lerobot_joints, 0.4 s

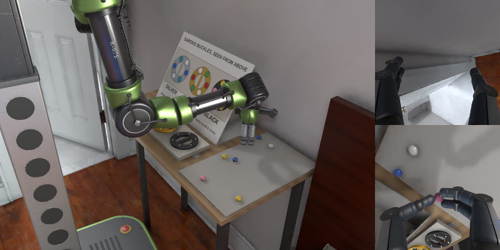R joints 6 1 95 35 -75 117, 514 -203 56, 1 0 -100, -59 -81 0, 9, tips 0 -13 129, 12 12 131, -12 13 130. L joints 57 28 89 9 -107 12, 451 762 259, 42 63 -66, -16 -66 -73, 126, tips 0 75 145, 12 -74 147, -12 -74 147. Torso joints 694. Base. Camera -102 -991 749, 38 75 -54, 89 -45 -1
{"right_j1.pos": 5.8, "right_j2.pos": 1.3, "right_j3.pos": 94.6, "right_j4.pos": 34.9, "right_j5.pos": -75.4, "right_j6.pos": 117.3, "right_grip.pos": 7, "right_thumb_x.pos": 0.0, "right_thumb_y.pos": -13.3, "right_thumb_z.pos": 129.1, "right_index_x.pos": 11.5, "right_index_y.pos": 11.9, "right_index_z.pos": 130.6, "right_middle_x.pos": -11.5, "right_middle_y.pos": 12.9, "right_middle_z.pos": 130.4, "left_j1.pos": 57.2, "left_j2.pos": 27.7, "left_j3.pos": 88.7, "left_j4.pos": 9.2, "left_j5.pos": -106.8, "left_j6.pos": 12.3, "left_grip.pos": 100, "left_thumb_x.pos": 0.0, "left_thumb_y.pos": 75.2, "left_thumb_z.pos": 145.4, "left_index_x.pos": 11.5, "left_index_y.pos": -74.1, "left_index_z.pos": 146.5, "left_middle_x.pos": -11.5, "left_middle_y.pos": -74.1, "left_middle_z.pos": 146.5, "t1.pos": 693.8, "forward.pos": 0.0, "left.pos": 0.0, "turn_left.pos": 0.0}

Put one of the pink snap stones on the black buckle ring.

{"right_j1.pos": 8.6, "right_j2.pos": -7.1, "right_j3.pos": 103.6, "right_j4.pos": 39.7, "right_j5.pos": -90.1, "right_j6.pos": 100.0, "right_grip.pos": 5, "right_thumb_x.pos": 0.0, "right_thumb_y.pos": -11.4, "right_thumb_z.pos": 128.2, "right_index_x.pos": 11.5, "right_index_y.pos": 11.1, "right_index_z.pos": 130.4, "right_middle_x.pos": -11.5, "right_middle_y.pos": 12.4, "right_middle_z.pos": 129.7, "left_j1.pos": 57.2, "left_j2.pos": 27.7, "left_j3.pos": 88.6, "left_j4.pos": 9.1, "left_j5.pos": -106.7, "left_j6.pos": 12.3, "left_grip.pos": 100, "left_thumb_x.pos": 0.0, "left_thumb_y.pos": 75.2, "left_thumb_z.pos": 145.4, "left_index_x.pos": 11.5, "left_index_y.pos": -74.1, "left_index_z.pos": 146.5, "left_middle_x.pos": -11.5, "left_middle_y.pos": -74.1, "left_middle_z.pos": 146.5, "t1.pos": 693.8, "forward.pos": 0.1, "left.pos": 0.0, "turn_left.pos": 0.0}
